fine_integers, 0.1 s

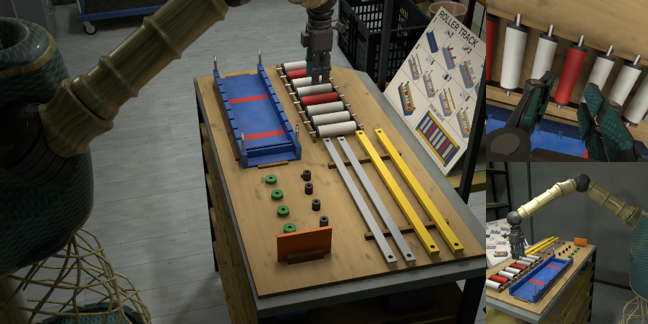R 873 -1 118, -2 0 -100, -26 -97 0, 42. Base. Camera 11 -1339 989, 33 73 -60, 89 -45 -5
87293,-116,11804,31126,-4075,-259,4180,0,0,0

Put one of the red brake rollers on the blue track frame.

87875,-315,10572,31120,-4212,-71,4181,3,0,0
